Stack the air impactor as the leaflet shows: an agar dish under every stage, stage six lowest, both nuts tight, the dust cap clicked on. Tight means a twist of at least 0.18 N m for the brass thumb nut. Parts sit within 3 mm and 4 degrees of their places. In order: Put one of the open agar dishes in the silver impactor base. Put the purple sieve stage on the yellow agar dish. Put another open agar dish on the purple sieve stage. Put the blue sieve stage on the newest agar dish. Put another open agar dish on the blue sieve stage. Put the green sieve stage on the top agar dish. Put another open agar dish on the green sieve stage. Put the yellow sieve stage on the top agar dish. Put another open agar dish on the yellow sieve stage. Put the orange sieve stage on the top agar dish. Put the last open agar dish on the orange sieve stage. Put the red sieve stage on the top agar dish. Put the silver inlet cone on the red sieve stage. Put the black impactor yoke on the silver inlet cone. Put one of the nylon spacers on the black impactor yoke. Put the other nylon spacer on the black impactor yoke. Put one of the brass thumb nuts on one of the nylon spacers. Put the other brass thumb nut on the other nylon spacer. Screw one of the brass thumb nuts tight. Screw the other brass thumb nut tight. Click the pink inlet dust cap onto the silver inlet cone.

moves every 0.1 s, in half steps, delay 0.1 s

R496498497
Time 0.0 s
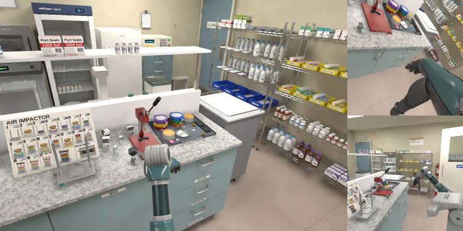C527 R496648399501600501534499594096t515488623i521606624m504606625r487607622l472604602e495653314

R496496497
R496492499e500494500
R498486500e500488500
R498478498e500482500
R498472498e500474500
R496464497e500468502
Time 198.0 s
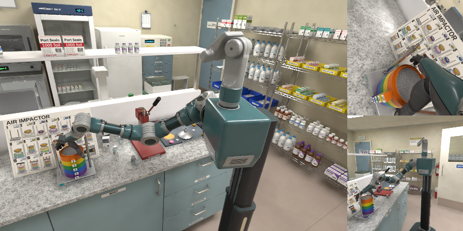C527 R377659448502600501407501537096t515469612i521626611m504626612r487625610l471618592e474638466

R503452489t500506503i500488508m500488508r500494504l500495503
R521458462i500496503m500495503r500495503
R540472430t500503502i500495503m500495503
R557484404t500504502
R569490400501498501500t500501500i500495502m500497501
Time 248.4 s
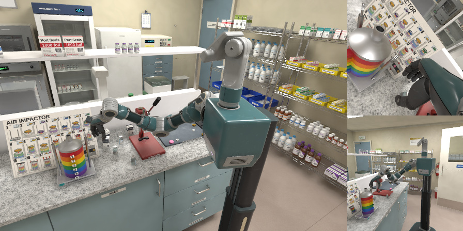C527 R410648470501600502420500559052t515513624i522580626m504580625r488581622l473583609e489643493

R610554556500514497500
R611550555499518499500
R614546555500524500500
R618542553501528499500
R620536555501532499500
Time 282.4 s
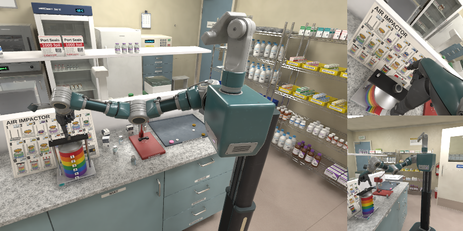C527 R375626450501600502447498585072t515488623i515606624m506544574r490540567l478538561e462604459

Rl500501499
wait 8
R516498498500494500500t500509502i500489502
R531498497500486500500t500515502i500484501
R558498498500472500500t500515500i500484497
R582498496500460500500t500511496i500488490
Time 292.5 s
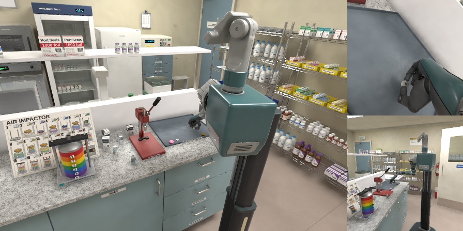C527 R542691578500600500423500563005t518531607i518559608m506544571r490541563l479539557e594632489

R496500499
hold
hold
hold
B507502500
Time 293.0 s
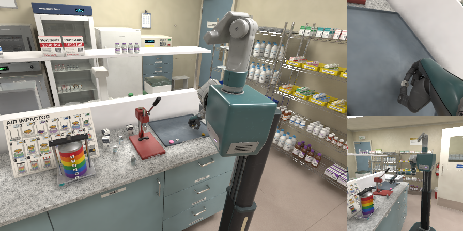C527 R542691578500600500423500563005t518531607i518559608m506544571r490541563l479539557e593632489

B520507500
B534512500
B540514500
R493496493 B535512500
B521507500
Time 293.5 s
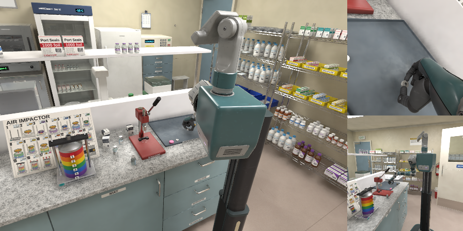C527 R526691570500600501423500563005t518531607i518559608m506544571r490541563l479539557e579632481

hold
hold
hold
hold
hold
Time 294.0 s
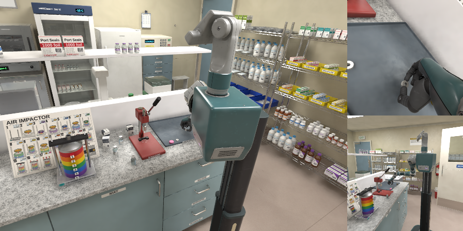C527 R527691570499600500423499563005t518531607i518559608m506544571r490541563l479539557e578632481

hold
hold
hold
hold
hold
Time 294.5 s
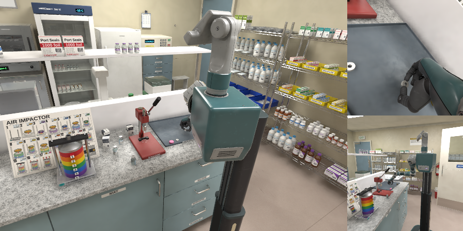C527 R526691570500600500423500563005t518531607i518559608m506544571r490541563l479539557e578632481

R494488492
R490474482500496500500
R480464458500492500500
R465460433500486500500
R451460407500482500500
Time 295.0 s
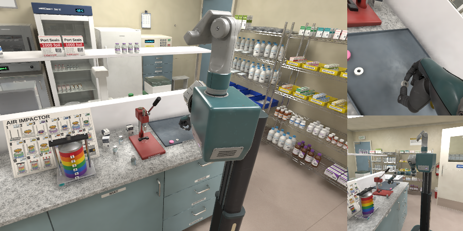C527 R523686564500600500420500560005t518531607i518559608m506544571r490541563l479539557e580631478

R443464392500478500500
R439468385500476500500
R435472384497476500500
R428478385497476500500
R422482388497476500500e491516480
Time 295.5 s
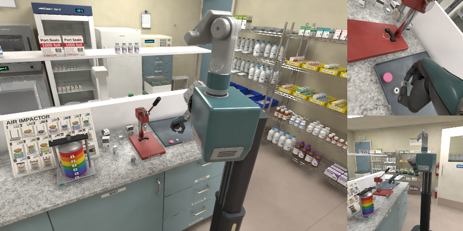C527 R508677535500600500410500543005t518531607i518559608m506544571r490541563l479539557e586631467

R414484394499478501500e479526488
R408486400500480500500e470530499
R402488405500482500500e458536509
R398490412499484499500e454528533
R393490418499486499500e456510571
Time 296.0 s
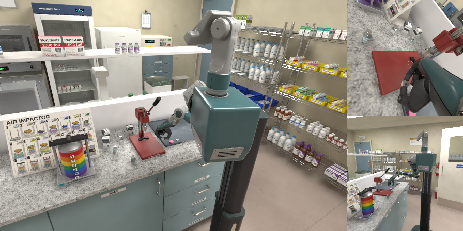C527 R484673509500600501403500526005t518531607i518559608m506544571r490541563l479539557e580637464

R390488424500488500500e440514579
R387476430499492501500
R387462435499494501500
R386448442500498500500
R389438451500502500500
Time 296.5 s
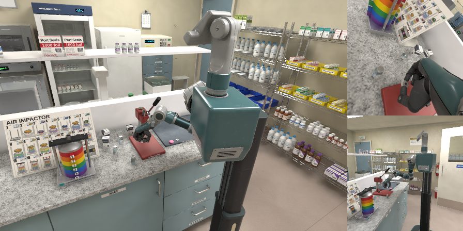C527 R455667491500600500402500518005t518531607i518559608m506544571r490541563l479539557e560645480

R393428461500504500500
R398422465500506500500
R401416468500508500500
R401414468500510500500
R399418463500514500500
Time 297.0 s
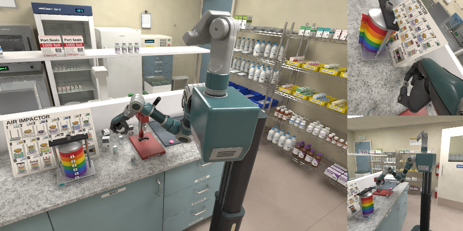C527 R424645480501600500403501525005t518531607i518559608m506544571r490541563l479539557e512646489

R398426459500516503500
R393436452500516503500
R392444445501518501500
R392458437500522500500
R391470431499524501500
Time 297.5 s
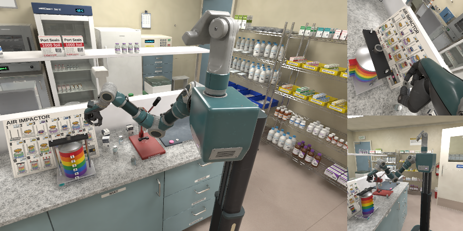C527 R395629468501600500409501541005t518531607i518559608m506544571r490541563l479539557e476635480

R393484427500526503500e411460408
R398494427503526503500e424460401
R410504429501524501500
R423508439500520503500
R443516453500516503500
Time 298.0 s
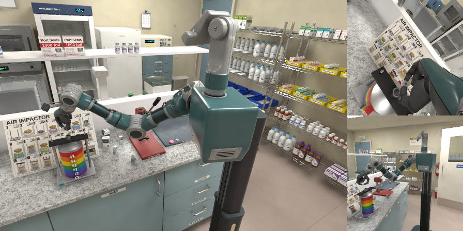C527 R371628452501600500420501559005t518531607i518559608m506544571r490541563l479539557e459625460

R458522465500510503500
R477524478500506503500
R491518489
R500512494
hold
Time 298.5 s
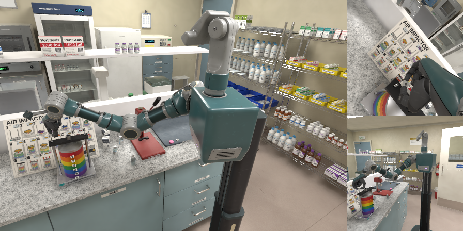C527 R362633446500600500424500565005t518531607i518559608m506544571r490541563l479539557e454620451

hold
hold
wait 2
R507496498
hold
hold
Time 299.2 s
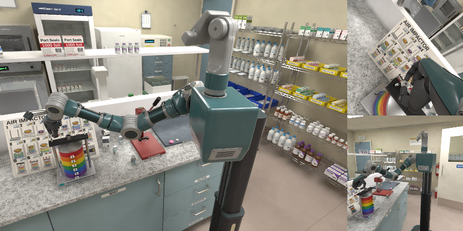C527 R363633446500600500424500565005t518531607i518559608m506544571r490541563l479539557e454620451

hold
R500502492
R494504486
R494506486
R498508490
R503508494
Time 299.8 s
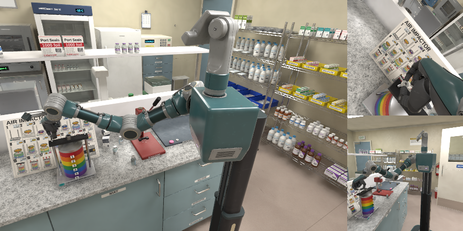C527 R361634444500600500424500565005t518531607i518559608m506544571r490541563l479539557e454620450

R504506499
R504506499
R503506497
R503502497
hold
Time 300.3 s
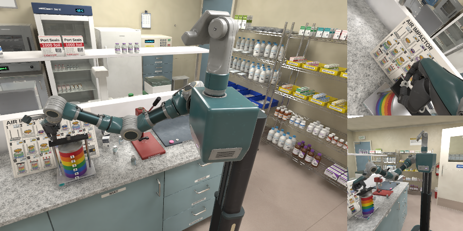C527 R361636444500600500424500565005t518531607i518559608m506544571r490541563l479539557e454621450

hold
R503500500
R503506500
R504510499
R503510497
R503508497
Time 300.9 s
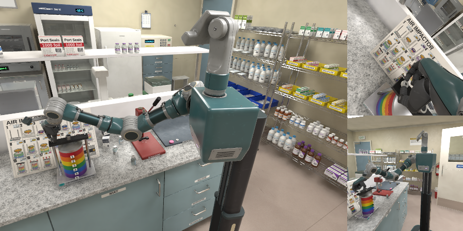C527 R361638444500600500424500565005t518531607i518559608m506544571r490541563l479539557e455621450

R504510499
R504510499
R503510500
R501506499
hold
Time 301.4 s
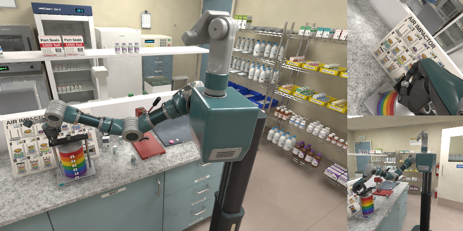C527 R361640444500600500424500565005t518531607i518559608m506544571r490541563l479539557e456622450

hold
Ri500499500
Rt500500501i500500501
Rt500499500i500501500
Rt500498500i500502500
Rt500497501i500503500
Rt500496501i499504500
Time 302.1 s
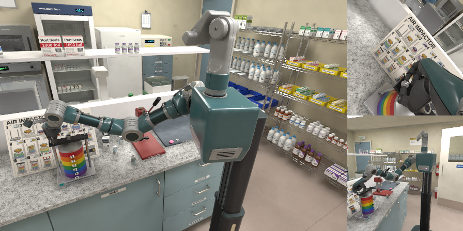C527 R361640444500600500424500565007t518530607i518560608m506544571r490541563l479539557e455622450

Rt499492499i498511500m500500501r500500501l500500501
Rt499491500i498511500m500500502r500500502l500500502
Rt499492500i499510500
Rt499495500i499506500m500500502r500500502l500500502
Rt499500500i500500501m500500502
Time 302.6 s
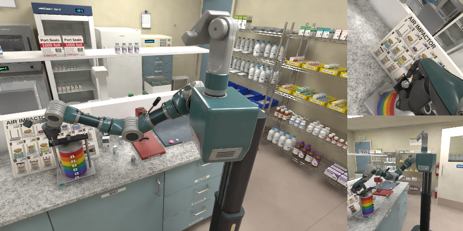C527 R361641444500600500424500565021t517521606i517571607m506544572r490541565l479539558e456622450

Rt500507499i501492498m500500499r500500499l500500499
R504492499t501514497i502485495m500500497r500500497l500500497
R506478500t502519494i503482492l501500497
R518456507500494500500t501510497i502488495m500500497r500500497l501501497
R536434523500484500500t500494501i498508504m500500502r500500502l500500502
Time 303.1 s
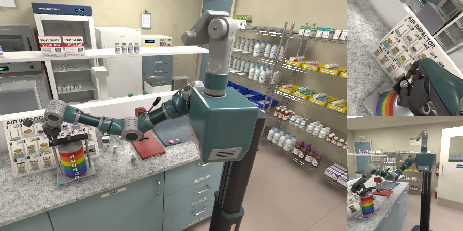C527 R361640444501600500424500565007t517530604i519561604m506543571r490541563l479539557e455622450

R559434549500470500500t499488504m500500502r500500502l500499503
R583446570499458501500e541530590
R602466582499450501500m500500502r500500502
R613484582500448500500i500501500m500500502l500500501
R617508572499452499500
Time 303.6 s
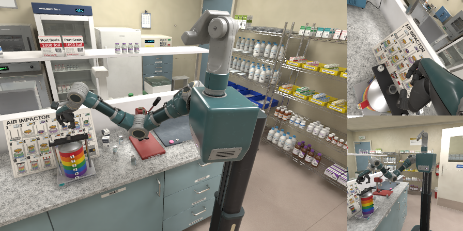C527 R378626458499600500408499540017t517524606i517569608m506543572r490541565l479539559e464628468

R618528562499458499500
R617548549499464499500
R617564538500470497500
R615574531501476499500
R614580527500482500500
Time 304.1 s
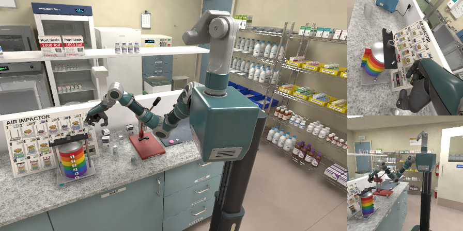C527 R411637474500600500400500503017t517524606i517569608m506543574r490541566l479539560e501643488

R612580525499488499500e646538496
R612578525
R614576529500502500500
R615572534500508500500
R617566538501512499500
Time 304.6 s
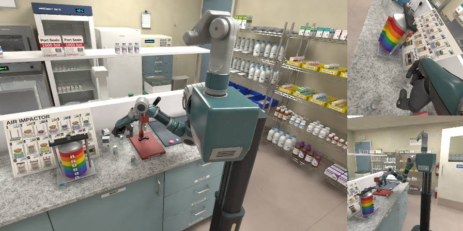C527 R441658482499600500400499497017t517524606i517569608m506543574r490541566l479539560e541650483

R615558545501514499500e635482447
R613550559500514500500
R610542570e620440488
R604536582501504499500e608422513
R600528592501500499500e585428513
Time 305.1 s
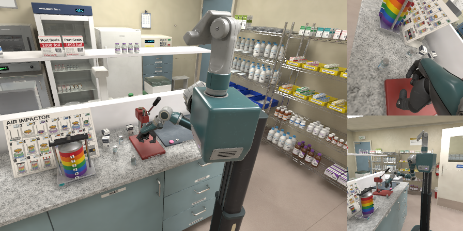C527 R468671495499600500400499506017t517524606i517569608m506543574r490541566l479539560e569642474

R595522595500498500500e562440508
R589516598500494500500e540458505
R586516601500492500500e523468511
R585520599500492500500e514472520
R578526592501492499500e500490517
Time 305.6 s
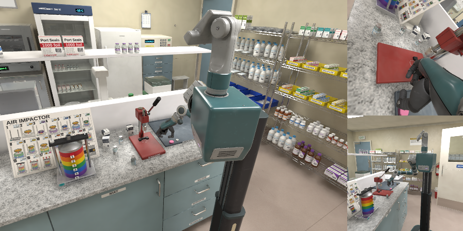C527 R493677521500600500400500502017t517524606i517569608m506543574r490541566l479539560e585628476

R568532580501492499500e480518509
R550538560501494499500e469532503
R535542539501496499500
R520538522
R509530508
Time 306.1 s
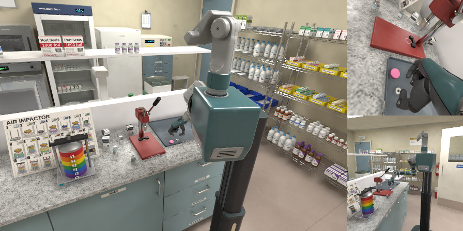C527 R510687541500600500400500496017t517524606i517569608m506543574r490541566l479539560e581630479

R501518501
hold
hold
hold
hold
hold
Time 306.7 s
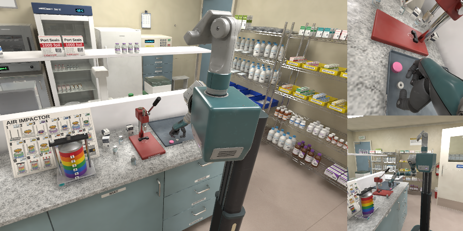C527 R511690542500600500400500496017t517524606i517569608m506543574r490541566l479539560e580631479

R494500497
hold
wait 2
R497500497
R500504497
R500508497
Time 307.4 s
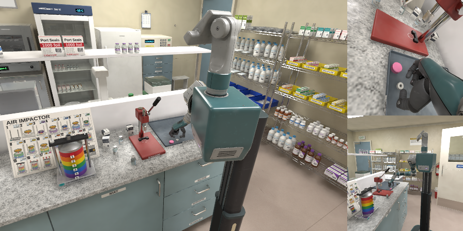C527 R510691542500600500400500496017t517524606i517569608m506543574r490541566l479539560e580631479

R500510497
R500510497
R500510497
R500510497
R499510496
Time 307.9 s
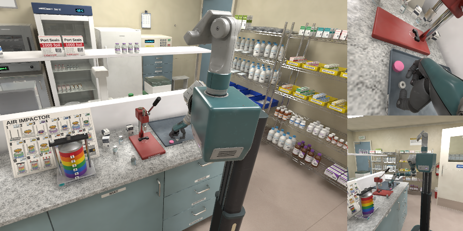C527 R511693542500600500400500496017t517524606i517569608m506543574r490541566l479539560e579632479

R497508497
R499508499
R499508499
R500508497
R499506496
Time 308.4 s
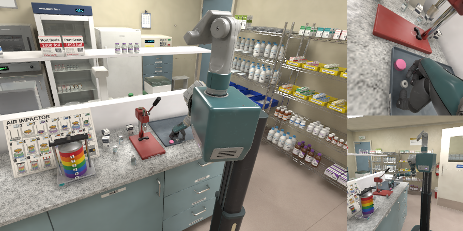C527 R511696542500600500400500496017t517524606i517569608m506543574r490541566l479539560e578633478

R497506497
R497504497
R499498499
hold
hold
hold
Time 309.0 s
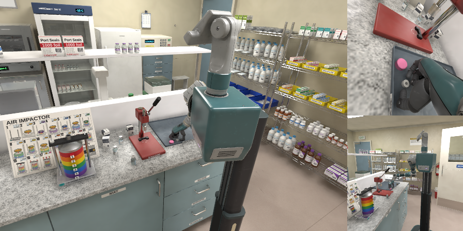C527 R511697542500600500400500496017t517524606i517569607m506543574r490541566l479539560e578633478

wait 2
Rt500501500i500499500
Rt501505500i501495500
hold
Ri501495500
Rt500502500i500495500
Ri500495500
Rt500502500i500495500
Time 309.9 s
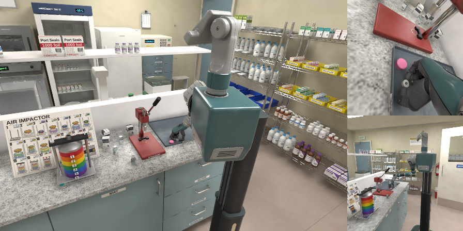C527 R511697542500600500400500496009t517529606i518562608m506543574r490541566l479539560e578633478

Rt500503500i500495500
Rt500500499i500499500
Rt500500499i500499499m500500498r500500498l500501498
Rm500500497
Rt500503500i500498499r500500497l501500498
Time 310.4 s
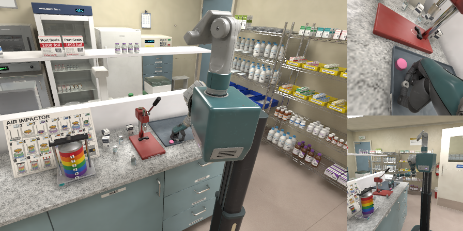C527 R511697542500600500400500496007t517530606i518560608m506543573r490541565l478539559e578633478

Rm500500498l501500498
R499498499
R499494499
R499488499
R499482496
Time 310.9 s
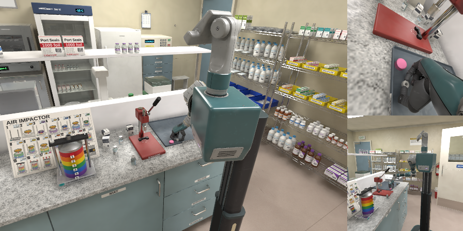C527 R511696542500600500400500496006t517531607i518560608m506543570r490540563l479540556e578633478

R499478496
R500476497
R499482499
hold
hold
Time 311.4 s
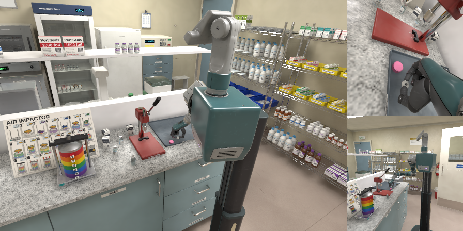C527 R511691542500600500400500496006t517531607i518560608m506543570r490540563l479540556e580631479

hold
R496488493
R490474485
R474460464
R457454438
R439454416
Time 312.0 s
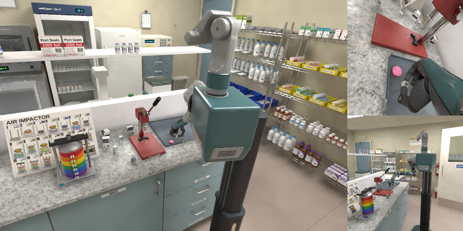C527 R508687539500600500400500496006t517531607i518560608m506543570r490540563l479540556e582630478

R426458401
R418464395499502501500
R411470397499504501500e474532483
R404476404500506500500e456544491
R394482411500508500500e448538514
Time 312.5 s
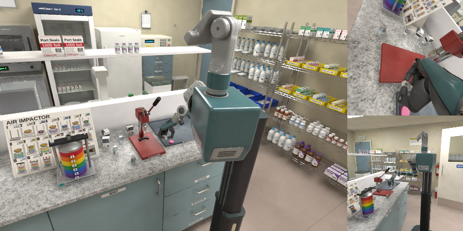C527 R489676514500600500400500498006t517531607i518560608m506543570r490540563l479540556e581634472

R387488421497510500500e435534532
R383492428497512500500
R379486433500516500500
R377476437500518500500
R379464441503520500500e364550496
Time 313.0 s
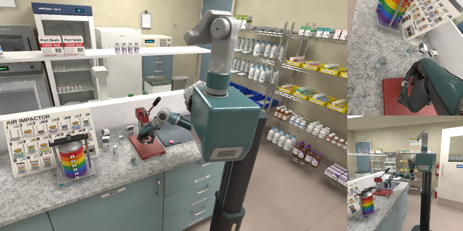C527 R460672494500600499400500509006t517531607i518560608m506543570r490540563l479540556e561646475

R382456447501522499500e356540491
R385444449500524500500
R390436452500524500500
R396426452501526501500
R402420452501528501500
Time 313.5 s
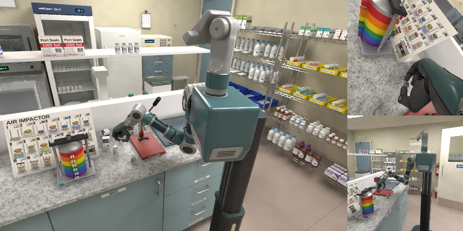C527 R428660480500600500404501529006t517531607i518560608m506543570r490540563l479540556e522655473

R407414452501530501500e351474453
R414412453500530500500e358462446
R426418456500528500500
R437430461501526501500
R449450467501522501500
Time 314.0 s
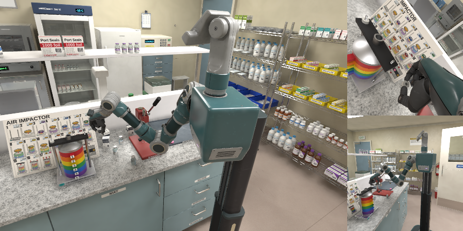C527 R402637468500600500417500556005t517531607i518560608m506543570r490540563l479540556e480644461

R459468474501518501500
R474490483501512501500
R490506490
R500510494
R503504497500500500500
